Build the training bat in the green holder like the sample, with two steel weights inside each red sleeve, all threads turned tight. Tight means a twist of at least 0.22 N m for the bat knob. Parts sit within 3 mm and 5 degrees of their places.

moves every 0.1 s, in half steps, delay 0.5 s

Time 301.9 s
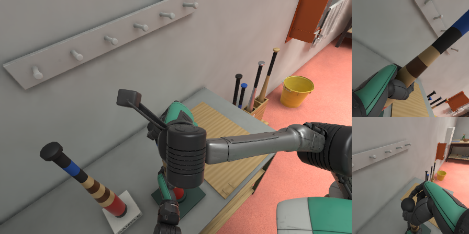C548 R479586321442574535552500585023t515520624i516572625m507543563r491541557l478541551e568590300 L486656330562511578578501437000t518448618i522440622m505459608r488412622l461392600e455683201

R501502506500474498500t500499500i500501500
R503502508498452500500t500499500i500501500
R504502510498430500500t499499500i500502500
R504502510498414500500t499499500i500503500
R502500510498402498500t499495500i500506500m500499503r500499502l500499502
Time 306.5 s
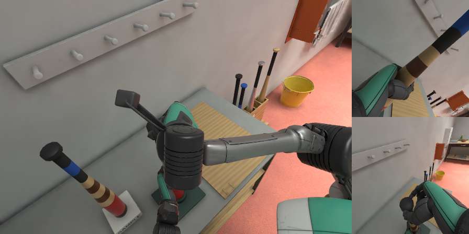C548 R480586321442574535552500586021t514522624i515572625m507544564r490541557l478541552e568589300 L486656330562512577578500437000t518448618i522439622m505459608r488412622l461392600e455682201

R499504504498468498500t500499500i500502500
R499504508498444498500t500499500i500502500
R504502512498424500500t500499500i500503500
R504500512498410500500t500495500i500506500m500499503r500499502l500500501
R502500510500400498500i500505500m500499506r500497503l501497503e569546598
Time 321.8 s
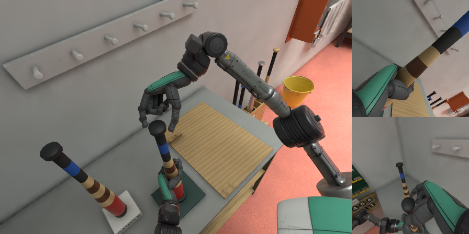C548 R479587323481574436404500528034t515513624i515581625m506544574r490540566l479539559e571610330 L487656330562511578578501438000t518448618i522439622m505459608r488412622l461392600e455683201

Rt500504500i500495500
Rt500504500i500501500
R500500500500506500500
R504500497500526500500t500504500
R506502497500548500500t500504500
R509502494500570500500t500504500
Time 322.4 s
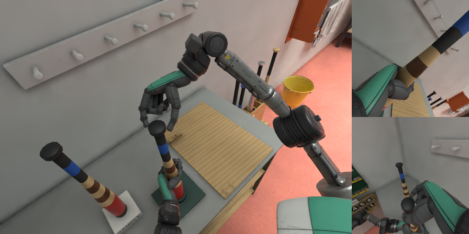C548 R479587323481574436404500528027t515518624i515576625m506544574r490540566l479539559e571610329 L486656330562511578578501438000t518448618i522439622m505459608r488412622l461392600e455683201

R509502492500584500500i500496500
R506502489500594498500t501510498i501488499m500500498r500500498l500500498
R504502487500602498500t502518495i502481496m500500497r500500497l501500497
R502502486500606500500t503520494i502481496m500500497r500500497
R500502488502606500500t503522494i502480495m500500497r500500497l501501497
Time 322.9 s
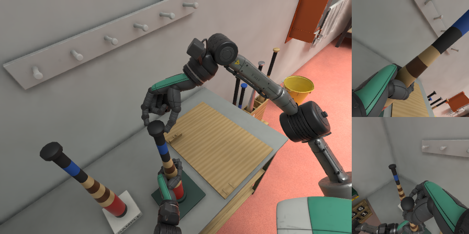C548 R480587323463574444417500556024t515522624i515578625m506544574r490540566l479539559e581610335 L486656330562512578578501438000t518448618i522439622m505459608r488412622l461392600e455683201

R498502488502602498500m500500497r500500497
R494502491502596498500i502481496m500500497r500500497l500500498
R492502491500582500500m500500497r500500497l500500498
R493502495500568500500
R498502498500542498500m500500497r500501497l500501498
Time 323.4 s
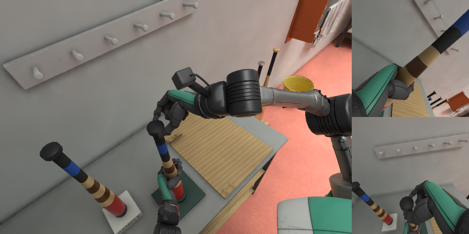C548 R480587322433574493489500599020t514524624i516574625m506544571r490540562l479539556e586595323 L486656330562512578578501438000t518448618i522439622m505458608r488412622l461392600e455683201

hold
R500502502t505521495m500500497
Rm500501498r499501499l500501499
hold
Rt502513497i501489498r500501500
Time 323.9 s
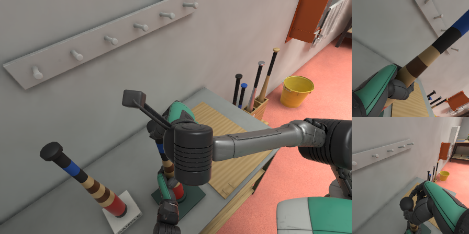C548 R480587321442574534551500586020t513523624i516573625m506544566r490541558l479540553e568590301 L486656330562512577578500437000t518448618i522439622m505458608r488412622l461392600e455682202

Rt500503500i500498500m500499501r501500500l500499501
R498502502500490498500t499500500i500501500r501499500
R499504506500468498500t500499500i500502500
R501504508498444498500t500499500i500503500
R504502512498424498500i500503500
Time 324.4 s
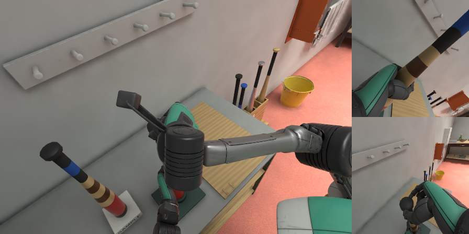C548 R480587321443574535552500585021t514523624i516573625m506545563r490542557l478542551e568590301 L486656330562512577578500437000t518448618i522439622m505458608r488412622l461392600e455682201

R504502512498410498500t501494500i500505500m500500503r500499502l501500502
R502502512498400498500t501494500i500503500m500500506r499499506l500500503
R498500511498394498500t501494499i500502500m500500506l500499503
R496498511498392500500t501498500m500500506
R494496511498394500500t500501500m500500504r500500502l500500502
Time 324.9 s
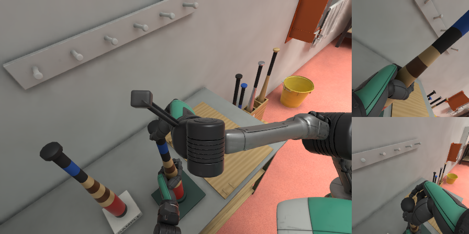C548 R480587322435574514521499598027t514518625i515577625m506544564r491541557l478541552e578591313 L487656330562512577578501437000t518448618i522439622m505459608r488412622l461392600e455683201

R492496512498398500500m500500503r500500502
R489498508498408502500t500501500r500500502l501500502
R489500506498422502500r500500502
R490498504498440500500l500500502
R494500501500468500500
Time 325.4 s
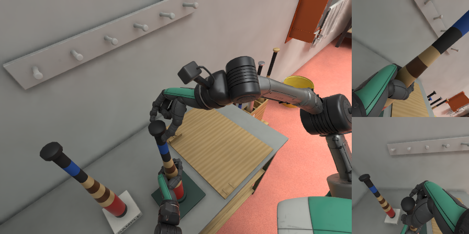C548 R480587323449575458437500578034t515512624i515580625m506543573r490540563l478540556e586606334 L487656330562512578578501438000t518448618i522439622m505459608r488412622l461392600e455683201

R498500498500490500500l500500501
hold
hold
Rl501499501
hold
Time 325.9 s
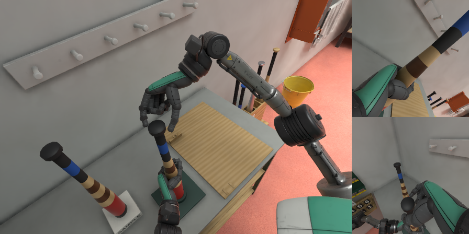C548 R479587323481574436404500529033t515513624i515580625m506543574r490540566l478540559e571610329 L486656330562511578578501438000t518448618i522439622m505459608r488412622l461392600e455683201

hold
Rt500501500i500499500
Rt500505500i500495500
R500500498
Rt500505500i500495500
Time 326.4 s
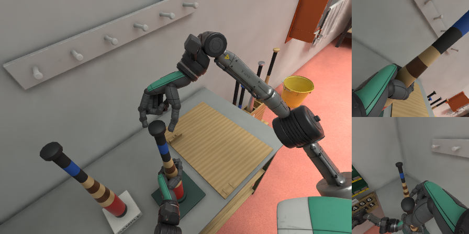C548 R479587323481574436404500528033t515513624i515580625m506543574r490540566l479539560e571610329 L486656330562511578578501438000t518448618i522439622m505459608r488412622l461392600e455683201

Rt500504500i499500500
R500500500500506500500t500504500i500501500
R502500500500524500500t500504500
R506500497500548500500t500504500
R509502494500570500500t500503499i500495499l500500499e580486529
R511502492500584502500t501511498i501486498m500500498r500501498l500500498
R509502490500596500500t502518496i502479496m500500497r500500497l501500497
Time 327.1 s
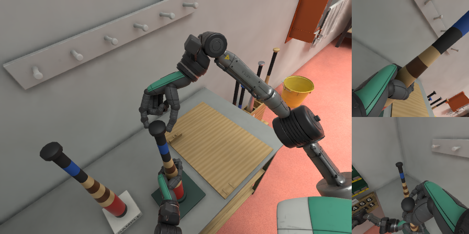C548 R479587323481574436404500529025t515520624i515576625m506543574r490540566l479539560e571610330 L486656330562511578578501438000t518448618i522439622m505459608r488412622l461392600e455683201

R504502487500602500500t502521495i502479496m500500497r500500497
R500502488500606500500t502522494i502479495m500500497r500500497l501500497
R498502488500606500500m500500497r500500497
R498502488500602498500m500500497r500500497l500500498
R496502488502594498500m500500497r500500497l500500498
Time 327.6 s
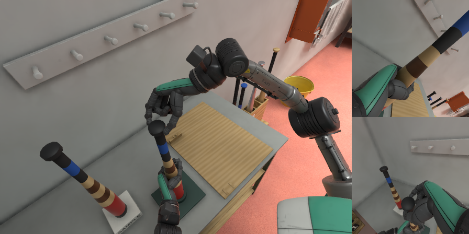C548 R480587323451574455432500573022t515522624i515575625m506543573r490540564l479539558e588605334 L487656330562512578578501438000t518448618i522439622m505459608r488412622l461392600e456683201

R494502491502582498500
R495502493500568498500m500500497r500501498l500501498
R495502497500540500500
R498502500500516500500
Rm500501498r499501499l500501499
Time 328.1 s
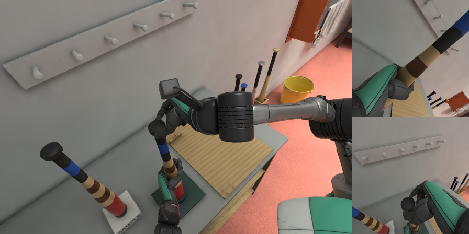C548 R480587322433574510515500599022t515522624i515574625m506544568r490540560l479539555e578590313 L486656330562511578578501438000t518448618i522439622m505459608r488412622l461392600e455683201

hold
hold
Rt502521495i502481496r500501499l500501499
Rt501510498i501491498
R498502502498494498500t500499500i501500500r500500501l500499500
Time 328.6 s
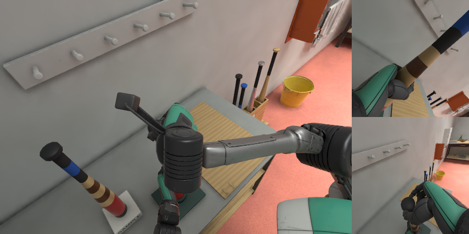C548 R480587321443574535552500585022t515522624i515574625m506544564r490541558l479540552e568590300 L486656330562512578578501437000t518448618i522439622m505458608r488412622l461392600e455683201

R501502504498474498500i500501500r500499501l500499501
R501502506500450500500t500499500i500502500
R504500510500428500500t500499500i500503500
R504500512498414498500t500498500i500504500
R502500512498402498500t500494500i500504500m500499505r500500503l501500502
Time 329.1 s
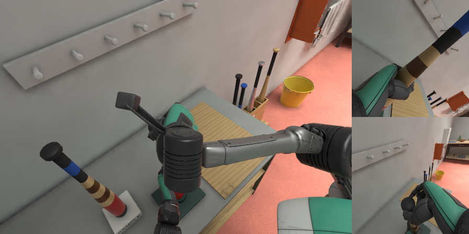C548 R480587321443574535552500585023t515521624i515574625m506545563r490542556l478542551e568590301 L486656330562512578578501438000t518448618i522439622m505459608r488412622l461392600e455683201

R500500510498394500500t499495500m500500506r500500504l501498503
R498498511498392500500t500497500m500500506l501499505
R496496511498392502500m500500506r500500502
R491496510498396502500t500501500m500499505r500500502l500500503
R489496508498404502500r500500502
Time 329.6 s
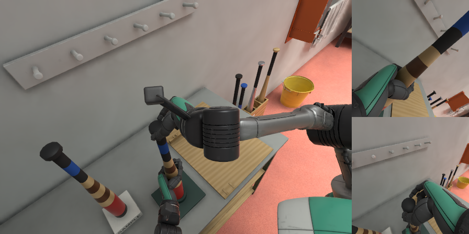C548 R480587322434575501502500600030t515516624i515578625m506545563r490541557l478541552e584594322 L487656330562512578578501438000t518448618i522439622m505459608r488412622l461392600e455683201

R491496506500418502500r500500502l500500502
R490498504500434502500m500500501r500500502
R494500501500460502500r500500502
hold
hold
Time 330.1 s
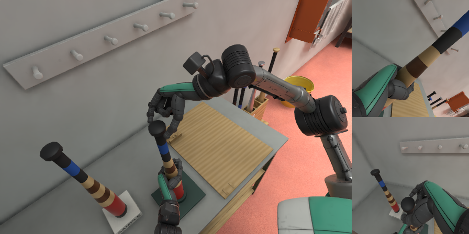C548 R480587323459575448422501563033t515513624i515580625m506543573r490541563l478539558e581609334 L486656330562512578578501438000t518448618i522439622m505459608r488412622l461392600e455683201

R502498502500500500500
hold
hold
R498500500
hold
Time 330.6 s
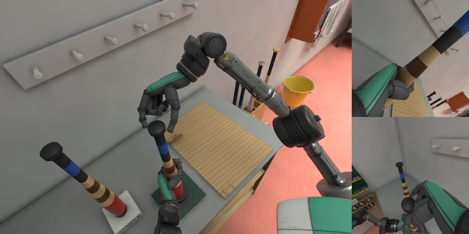C548 R479587323481575436404500528033t515513624i515580625m506543574r490541565l478539559e571610330 L486656330562511578578501438000t518448618i522439622m505459608r488412622l461392600e456683201

Rt500505500i500496500
Ri500495500
Rt500505500i500495500
Rt500504500i500496500
Rt500504500i500501500
R500500500500502500500t500501500
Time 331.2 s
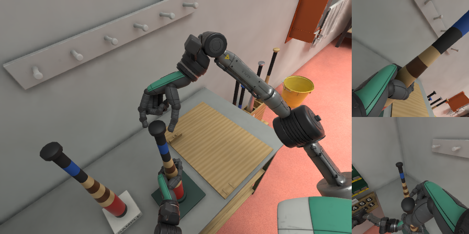C548 R479587323481575436404500528031t515514624i515579625m506543574r490541565l478539559e571610329 L486656330562511578578501438000t518448618i522439622m505459608r488412622l461392600e455683201

R502500500500510500500t500506499i501493499m500500499
R504500499500532500500t501514497i502484497m500500497r500500497l501500498
R508500497500554500500t501521495i502478495
R509502494500574500500t502520495m500500497r500500497l501501497
R509502490500588500500t502521495i502479495m500500497r500500497
R506502489500598500500m500500497l501500498
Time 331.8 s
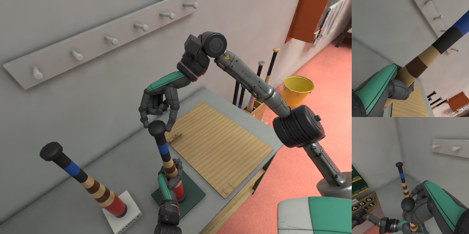C548 R479587323480575436404500529025t515520625i515576625m506543574r490541565l478539559e572610330 L486656330562511578578501438000t518448618i522439622m505459608r488412622l461392600e455683201

R504504487500604500500m500500497r500500497l500500498
R502504488500606500500
R498504488500604500500m500500497r500501497l500500498
R494504491500600500500
R494504491500592498500m500500497r500501498l500501498
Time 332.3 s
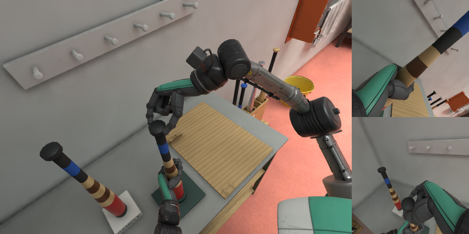C548 R480587323449575457436500577022t515522624i515573625m506543569r490541561l479540556e587604333 L487656330562511578578501438000t518448618i522439622m505459608r488412622l461392600e456683201

R493504493500578498500
R495504493500560498500
R495504497500532498500m500501499r499501499l500501499
R498504500498512498500
hold
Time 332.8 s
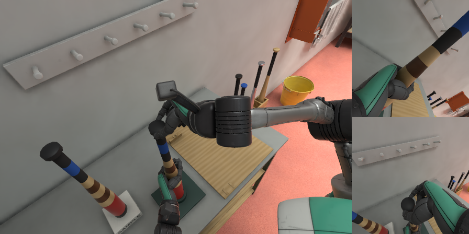C548 R480587322434574514520500598022t515521624i515573625m506543565r490541558l479540553e577590312 L486656330562511578578501438000t518448618i522439622m505458608r488412622l461392600e455683201

hold
hold
Rt501517496i502484497
R498502502498494500500t501507499i501494499
R501502504498474500500t500499500i500501500
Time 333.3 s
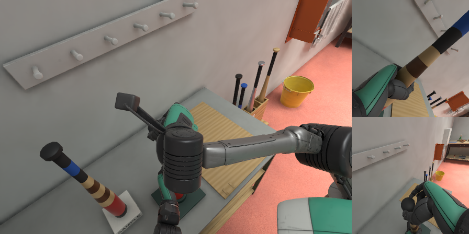C548 R480587321443574536553500585022t515521624i515573625m506544563r490542556l478542551e567590301 L487656330562512578578501438000t518448618i522439622m505459608r488412622l461392600e455683201

R501504508498450498500t500499500
R504502510498428498500t500499500i500502500
R504502512498412498500t499499500i500502500
R502500512498402498500t499496500i500505500m500500501r500500501l500500501
R500500510498394500500t499495499m500499505r500500503l501498503
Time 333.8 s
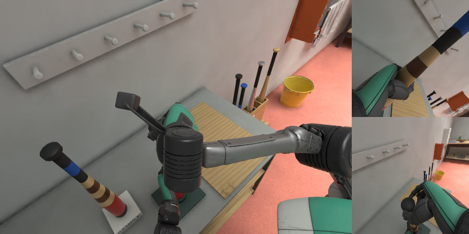C548 R480587321442574534550500587024t515520624i515573625m506544563r490542556l478542551e570590303 L486656330562512578578501438000t518448618i522439622m505458608r488412622l461392600e455683201

R496498511498392500500m500500506r500499503l501497504
R494498511498392500500t500499500m500500506r500498507l500499504
R491496510498396500500i500501500m500500506l500500503
R489496508498404502500r500500504l500500503
R489496506498418502500m500500503r500500502
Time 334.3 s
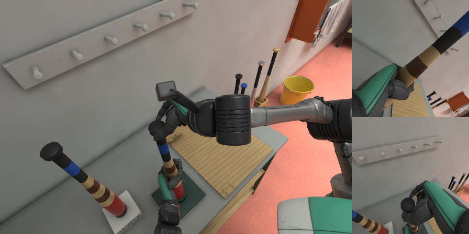C548 R480587322435575490484500599031t516515625i515578625m506544564r490542557l478542552e587598327 L486656330562512578578501438000t518448618i522439622m505459608r488412622l461392600e455683201

R490498504498434500500r500500502
R494500501498460500500l501500501
hold
R502498502500498502500
R502498502
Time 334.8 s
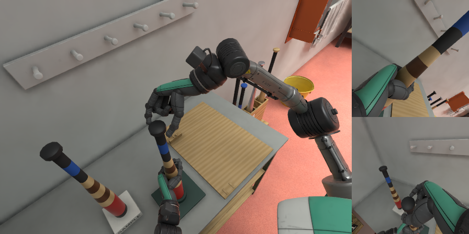C548 R480587323467575443414500550034t515513624i515580625m506544573r490541564l478540558e577610333 L486656330562512578578501438000t518448618i522439622m505459608r488412622l461392600e455683201

hold
hold
hold
hold
Rt500505500i500495500
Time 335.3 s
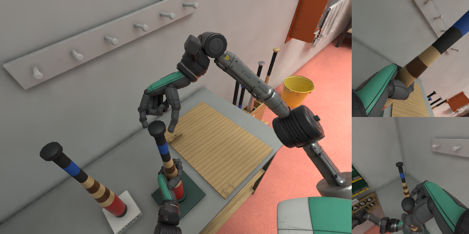C548 R479587323481574436404500528034t515513624i515580625m506544574r490540566l479540559e571610330 L487656330562511578578501438000t518448618i522439622m505459608r488412622l461392600e456683201

hold
Rt500505500i500495500
Rt500504500i500501500
Rt500504500
R500500500500506500500t500504500
R502500500500524500500t499504500
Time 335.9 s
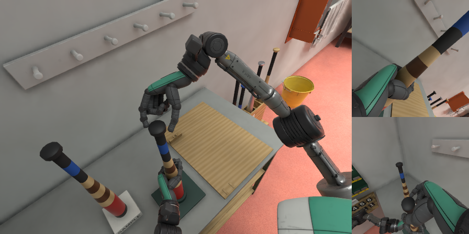C548 R479587323481574436404500528029t515517624i515577625m506544574r490540566l479540559e571610330 L486656330562511578578501438000t518448618i522439622m505459608r488412622l461392600e456683201

R506502499500548500500t500503499i500496500
R509502494500570500500t500511498i501488499m500500498r500500498l500500499
R509502492500584500500t501518496i502481497m500500497r500500497l500500497e574464506
R506502489500596500500t502520495i502480496m500500497l501500497
R504502487500602500500t503522494i502479495m500500497r500500497
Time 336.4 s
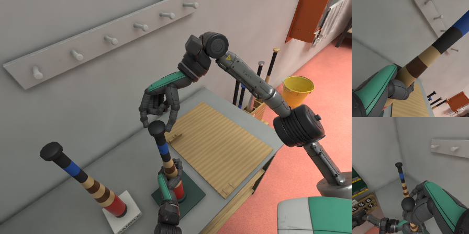C548 R479587323477574437406500535025t515521625i515578625m506544574r490540566l479540559e574611332 L486656330562511578578501438000t518448618i522439622m505459608r488412622l461392600e455683201

R502502488500606500500m500500497r500500497l501501498
R500502488500606498500m500500497l500501498
R496502488500602498500m500500497r500500497l500500498
R494504491502594498500m500500497l500500498
R495504493502582498500m500500497r500501497l500501498
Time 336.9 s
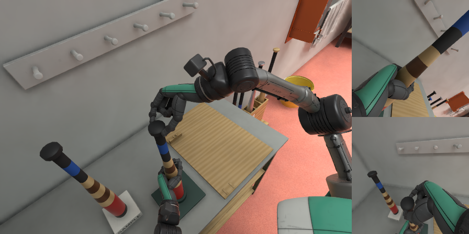C548 R480587322440574469454500589021t515523624i515575625m506544570r490540563l479540556e589601331 L486656330562512578578501438000t518448618i522439622m505458608r488412622l461392600e455683201

R495502495500568498500
R495502497500542500500i502481496m500501498r500501498l500501498
R498504500500518500500
hold
Rm500500499r500501499
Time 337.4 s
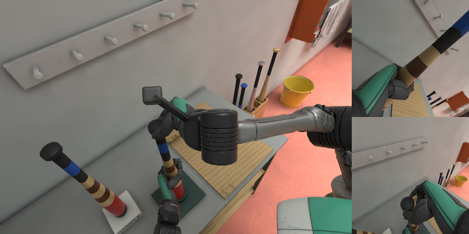C548 R480587321437574524535500594022t515522624i515574625m506544565r490541558l478541553e575589308 L486656330562512577578501437000t518448618i522439622m505458608r488412622l461392600e455683202

hold
Rt502521495i503482496
Rt501510498i501491499
R498504500498498498500t500500499i499500500r500499500
R498504502498484498500t500499500i500501500m500500501
